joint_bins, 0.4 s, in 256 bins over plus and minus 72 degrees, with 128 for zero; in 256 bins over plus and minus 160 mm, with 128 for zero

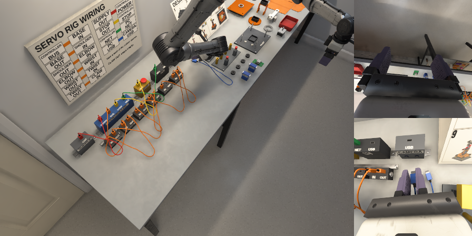R joints -29 29 -65 107 26 -97 58, -162 -132 873, -74 -15 -66, -18 98 -3, 15. L joints 11 25 -32 104 27 -99 36, 403 198 944, 0 0 -100, 0 -100 0, 94. Torso joints 571. Base. Camera 339 -916 1760, -32 40 -86, 79 61 0

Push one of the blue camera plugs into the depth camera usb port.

113 139 117 158 88 132 147 0 128 128 128 128 128 128 128 255 128 128 128 128
